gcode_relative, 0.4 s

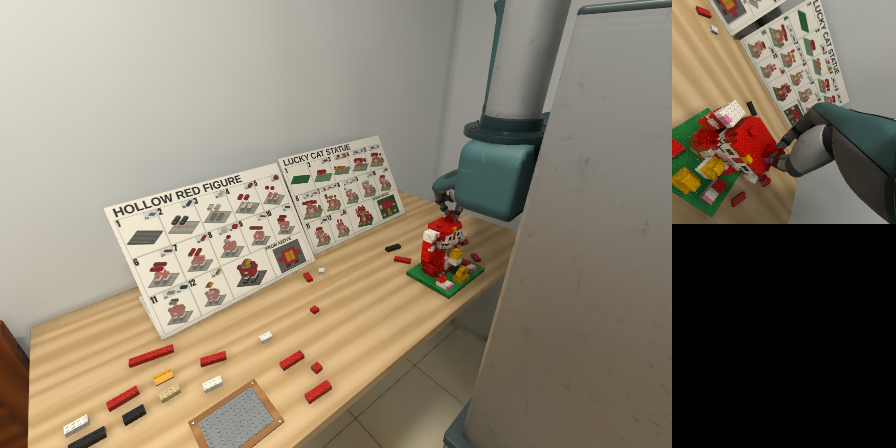R 269 385 172, 35 -3 -94, 5 100 -1, 1, tips 15 34 124, 16 56 125, 7 45 63. Base. Camera -429 40 533, 59 66 -47, 74 -68 -3

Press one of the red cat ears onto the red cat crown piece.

G91 G1 X-0.1 Y-0.5 Z-7.9 A0.0 B0.0 C0.0 S0.0
M100 (thumb) 1.3 15.5 -7.2
M100 (index) 2.6 -14.8 -7.6
